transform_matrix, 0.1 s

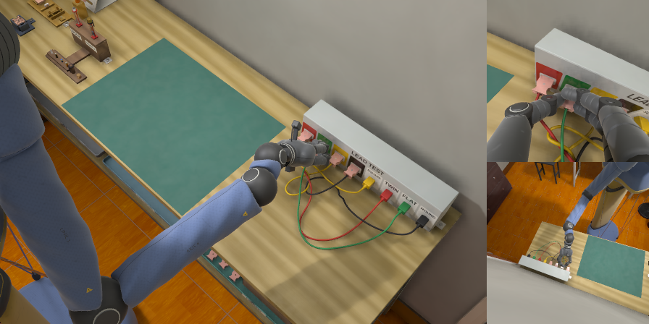R 330 -874 64, 56 -53 -64, -51 -83 25, 3, tips 0 -17 176, 15 -2 169, -15 20 176. Base. Camera -528 -655 1261, 56 -1 -83, -2 -100 0
matrix: 0.657 -0.507 0.557 0.330 -0.185 -0.825 -0.533 -0.874 0.731 0.248 -0.636 0.064; gripper: 0.003; thumb: 0.000 -0.017 0.176; index: 0.015 -0.002 0.169; middle: -0.015 0.020 0.176
base: 0.000 0.000 0.000

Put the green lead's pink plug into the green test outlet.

matrix: 0.658 -0.507 0.557 0.336 -0.185 -0.826 -0.533 -0.880 0.730 0.248 -0.637 0.063; gripper: 0.000; thumb: 0.000 -0.007 0.173; index: 0.015 -0.001 0.169; middle: -0.016 0.006 0.171
